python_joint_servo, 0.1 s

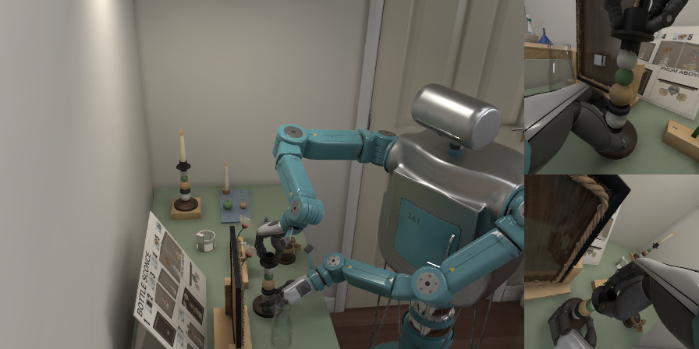R joints 109 30 -107 97 76 -108 143, 521 -233 187, 0 0 -100, 19 -98 0, 22, tips 15 28 124, 24 65 126, 6 66 125. L joints 52 -18 -87 56 -24 -58 144, 520 -232 30, 40 -67 -62, -90 -42 -12, 54, tips 16 -12 125, 21 -81 125, 4 -81 125. Torso joints 279. Base. Camera 1235 632 1068, -54 -69 -48, -79 61 2
right.servo_j([1.899, 0.526, -1.864, 1.692, 1.323, -1.877, 2.496])
right.gripper.move(0.022)
right.move_thumb(0.015, 0.028, 0.124)
right.move_index(0.024, 0.065, 0.126)
right.move_middle(0.006, 0.066, 0.125)
left.servo_j([0.901, -0.307, -1.512, 0.984, -0.413, -1.010, 2.514])
left.gripper.move(0.054)
left.move_thumb(0.016, -0.012, 0.125)
left.move_index(0.021, -0.081, 0.125)
left.move_middle(0.004, -0.081, 0.125)
torso.move(0.279)
base.move(0.000, 0.000, 0.000)

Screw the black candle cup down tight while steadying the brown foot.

right.servo_j([1.953, 0.543, -1.930, 1.748, 1.309, -1.797, 2.426])
right.gripper.move(0.024)
right.move_thumb(0.015, 0.027, 0.124)
right.move_index(0.024, 0.066, 0.126)
right.move_middle(0.006, 0.067, 0.125)
left.servo_j([0.894, -0.316, -1.516, 0.946, -0.410, -0.993, 2.522])
left.move_thumb(0.008, -0.012, 0.124)
left.move_middle(0.002, -0.079, 0.126)
